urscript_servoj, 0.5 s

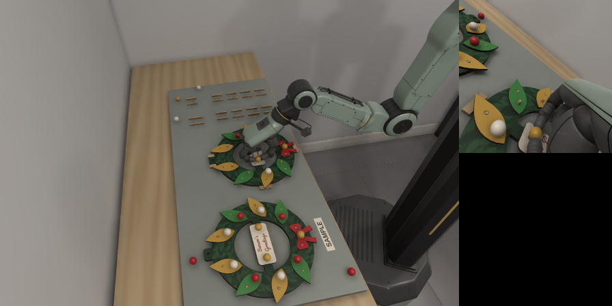R joints -23 5 112 3 -78 -4, 547 233 893, 2 1 -100, 88 47 2, 5, tips 22 39 128, 24 72 130, 8 54 75, -13 52 67. Torso joints 688. Base. Camera 410 901 1636, 23 -65 -72, -95 -30 -3
servoj([-0.4058, 0.0881, 1.9467, 0.0519, -1.3682, -0.0761])
rq_move(243)
set_thumb([0.022, 0.039, 0.128])
set_index([0.024, 0.072, 0.130])
set_middle([0.008, 0.054, 0.075])
set_ring([-0.013, 0.052, 0.067])
set_torso([0.688])
set_base([0.000, 0.000, 0.0000])

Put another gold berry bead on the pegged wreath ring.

servoj([-0.4060, 0.0827, 1.9376, 0.0519, -1.3540, -0.0767])
rq_move(255)
set_thumb([0.024, 0.043, 0.127])
set_index([0.024, 0.069, 0.129])
set_middle([0.008, 0.053, 0.076])
